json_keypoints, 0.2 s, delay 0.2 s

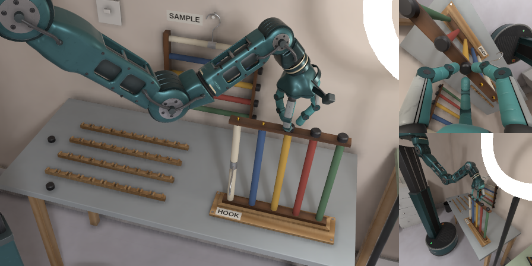R 600 -191 1077, 0 0 -100, -85 52 0, 26, tips 0 -21 152, 18 11 153, -18 11 152. Base. Camera -105 -744 1759, 46 61 -64, 80 -59 2
{"arm": {"points": [599.7, -191.3, 1196.9, 619.2, -203.1, 1076.9, 580.0, -179.3, 1076.9], "thumb": [0.0, -21.3, 152.4], "index": [18.3, 10.6, 152.8], "middle": [-18.4, 10.6, 152.4]}, "base": [0.0, 0.0, 0.000]}

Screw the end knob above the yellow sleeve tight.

{"arm": {"points": [600.1, -191.0, 1193.9, 619.0, -202.3, 1073.9, 580.9, -179.2, 1073.9], "thumb": [0.0, -19.9, 152.4], "index": [16.9, 9.7, 152.8], "middle": [-17.8, 10.4, 152.4]}, "base": [0.2, 0.0, 0.000]}
